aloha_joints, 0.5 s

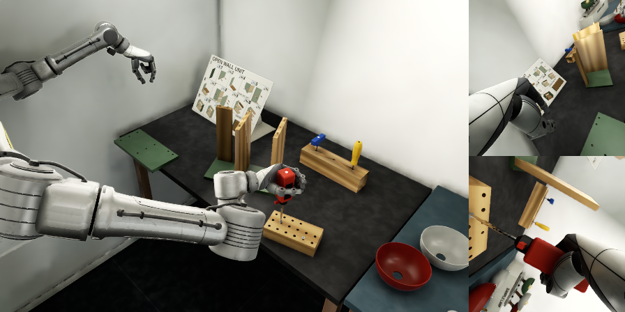R joints 55 43 -91 80 -17 -83 42, 761 -340 970, 38 -91 -15, 92 38 3, 0, tips 18 42 129, 24 56 131, 6 50 130, -11 55 129. L joints 44 55 -20 80 73 -70 -12, 753 436 1072, 4 -5 -100, -87 49 -6, 5, tips 16 -35 134, 17 -66 135, 7 -47 80, -11 -44 71. Torso joints 821. Base. Camera 27 -770 1736, 57 55 -61, 70 -71 0
[0.761, 0.958, -0.344, 1.398, 1.269, -1.219, -0.216, 0.05, 0.016, -0.035, 0.134, 0.017, -0.066, 0.135, 0.007, -0.047, 0.080, -0.011, -0.044, 0.071, 0.958, 0.747, -1.589, 1.396, -0.304, -1.448, 0.724, 0.00, 0.018, 0.042, 0.129, 0.024, 0.056, 0.131, 0.006, 0.050, 0.130, -0.011, 0.055, 0.129, 0.821, 0.000, 0.000, 0.000]

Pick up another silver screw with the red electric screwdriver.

[0.762, 0.958, -0.344, 1.397, 1.269, -1.220, -0.217, 0.05, 0.016, -0.035, 0.134, 0.016, -0.067, 0.135, 0.007, -0.046, 0.079, -0.011, -0.044, 0.071, 0.957, 0.739, -1.589, 1.378, -0.305, -1.440, 0.727, 0.00, 0.008, 0.061, 0.122, 0.022, 0.045, 0.127, 0.006, 0.049, 0.130, -0.011, 0.054, 0.128, 0.821, 0.000, 0.000, 0.000]
